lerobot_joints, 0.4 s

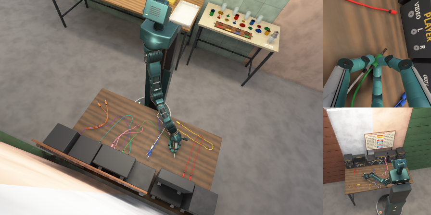R joints -46 17 75 26 -58 60, 471 406 28, 70 31 -64, 64 -66 38, 10, tips 0 -15 152, 8 5 149, -14 8 153. Torso joints 687. Base. Camera 870 305 1374, -47 -10 -88, -39 91 11
{"j1.pos": -46.3, "j2.pos": 17.2, "j3.pos": 75.3, "j4.pos": 26.0, "j5.pos": -57.7, "j6.pos": 59.7, "grip.pos": 7, "thumb_x.pos": 0.0, "thumb_y.pos": -15.4, "thumb_z.pos": 152.2, "index_x.pos": 8.0, "index_y.pos": 4.6, "index_z.pos": 149.5, "middle_x.pos": -13.8, "middle_y.pos": 8.0, "middle_z.pos": 152.9, "t1.pos": 686.8, "forward.pos": 0.0, "left.pos": 0.0, "turn_left.pos": 0.0}

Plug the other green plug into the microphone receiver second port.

{"j1.pos": -46.3, "j2.pos": 17.2, "j3.pos": 74.0, "j4.pos": 26.1, "j5.pos": -56.2, "j6.pos": 58.9, "grip.pos": 7, "thumb_x.pos": 0.0, "thumb_y.pos": -16.7, "thumb_z.pos": 152.2, "index_x.pos": 6.8, "index_y.pos": 3.9, "index_z.pos": 148.7, "middle_x.pos": -14.1, "middle_y.pos": 8.5, "middle_z.pos": 152.8, "t1.pos": 686.5, "forward.pos": 0.1, "left.pos": 0.0, "turn_left.pos": 0.0}
